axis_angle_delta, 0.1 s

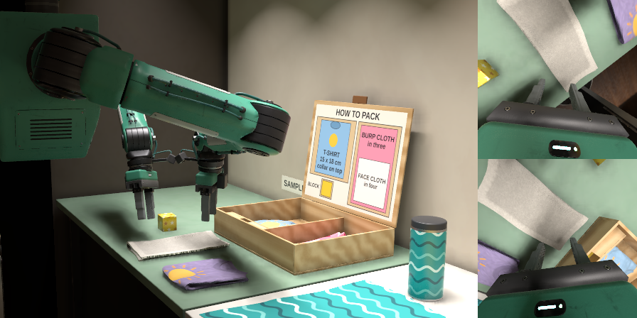R 470 78 92, -1 8 -100, 60 80 6, 52. L 316 157 84, 3 -29 -96, -61 -76 21, 50. Base. Camera -74 -1432 493, 38 91 -15, 92 -39 0

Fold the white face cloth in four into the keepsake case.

right position: -0.9 -0.7 -0.1; rotation: 0.23 0.22 -0.95 7.1; gripper: 5.5
left position: 0.9 -0.1 -0.1; rotation: -0.07 -0.31 -0.95 7.2
base: 0.0 0.0 0.0
